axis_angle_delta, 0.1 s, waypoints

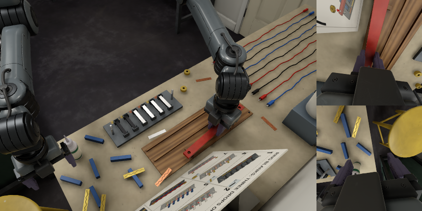R 407 -313 104, 0 0 -100, 15 -99 0, 94. L 479 181 51, -1 1 -100, -97 -24 0, 24. Base. Camera 747 -177 710, -53 28 -80, 47 88 0

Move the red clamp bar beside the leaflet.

right position: 0.0 0.1 0.0; rotation: 0.94 0.34 0.09 0.1
left position: 0.3 -0.1 -1.4; rotation: -0.03 -0.07 -1.00 4.5; gripper: 0.0
base: 0.0 0.0 0.0
